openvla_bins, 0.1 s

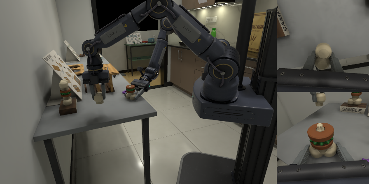R -41 23 979, -57 66 -50, -76 -19 61, 69. L -183 22 794, 4 93 36, 100 -5 0, 36. Base. Camera 1206, -5 -93 -36

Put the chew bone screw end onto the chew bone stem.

128 128 128 128 128 128 136 137 120 137 127 115 123 0 128 128 128
